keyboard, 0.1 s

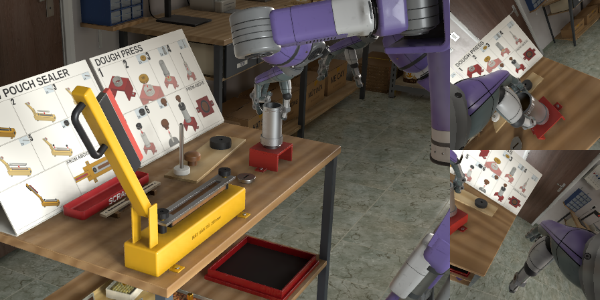R 322 563 1987, 0 100 0, -82 0 57, 96, tips 15 -12 123, 21 106 124, 4 106 125, -13 107 122. L 128 595 1801, 0 100 -1, 74 -1 -67, 55, tips 15 -12 125, 23 -82 126, 6 -82 126, -10 -40 66. Base. Camera 737, 0 36 93, 100 -1 0

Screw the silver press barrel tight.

L> q12
